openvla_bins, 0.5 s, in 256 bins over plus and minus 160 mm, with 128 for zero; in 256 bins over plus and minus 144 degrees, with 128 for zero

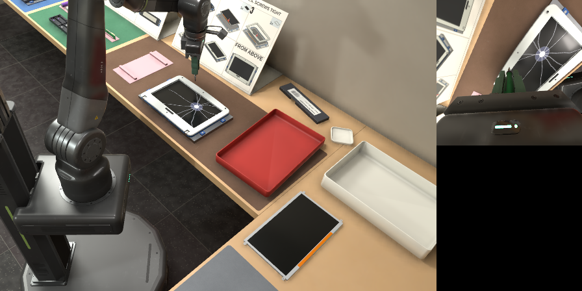R -76 -258 1348, -4 69 72, -13 71 -69, 17. Base. Camera 900, 5 -69 -72

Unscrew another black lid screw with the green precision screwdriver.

103 109 144 125 165 167 18 128 128 128
